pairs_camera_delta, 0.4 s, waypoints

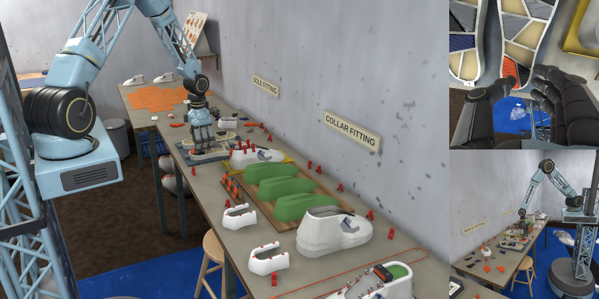R -108 -20 1519, 3 90 43, 48 37 -80, 31, tips 0 -28 176, 30 26 178, 0 26 178, -30 26 178. Base. Camera 717, -3 -90 -44

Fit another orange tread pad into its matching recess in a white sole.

position x=+0 y=-9 z=-4 grip=+1 thumb thumb_x=+0 thumb_y=+0 thumb_z=+0 index index_x=+0 index_y=+0 index_z=+0 middle middle_x=+0 middle_y=+0 middle_z=+0 ring ring_x=+0 ring_y=+0 ring_z=+0
